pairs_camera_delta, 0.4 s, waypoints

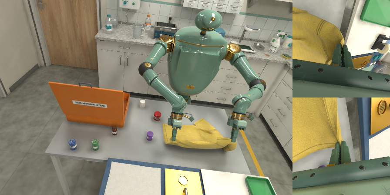R 159 237 1063, -12 98 14, -1 14 -99, 3. L 480 232 1010, -13 98 15, 0 16 -99, 4. Base. Camera 941, 11 -78 -62

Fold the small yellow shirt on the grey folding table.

R: position x=-3 y=+33 z=+3 rotation rx=-0.6 ry=+0.4 rz=-0.1 grip=-3 | L: position x=-4 y=+40 z=-1 rotation rx=-1.8 ry=-0.2 rz=+0.0 grip=-1 | base forward=+0 left=+0 turn_left=+0.0
